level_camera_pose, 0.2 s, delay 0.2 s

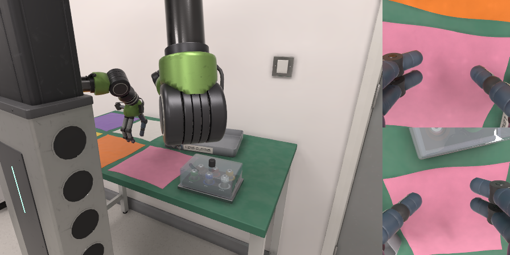R -30 342 788, 1 100 0, -54 0 -84, 50, tips 0 -35 145, 12 33 147, -12 33 147. L -220 373 912, 0 100 1, 47 0 88, 50, tips 0 34 145, 12 -32 146, -12 -32 146. Base. Camera 469, 0 35 94, 100 0 0
R493585447501600500446500416050t500500500i500500500m500500500 L445593478500600501547500588050t500500500i500500500m500500500 B500500500

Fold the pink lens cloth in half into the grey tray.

R485600453500600500452500412051 L444605476500600500548500588050i500499500
